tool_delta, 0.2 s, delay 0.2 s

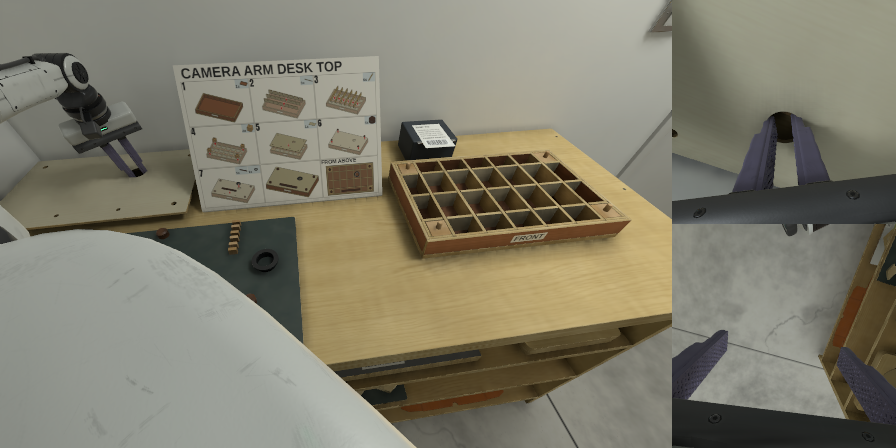R 451 306 -125, 0 100 0, -28 0 96, 128. L -499 442 606, -4 98 20, -77 10 -62, 18. Base. Head 41 46. Camera 467, 0 72 69, 100 0 0

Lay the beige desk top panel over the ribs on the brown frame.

R500500500 L500496454500500499514 B500500500
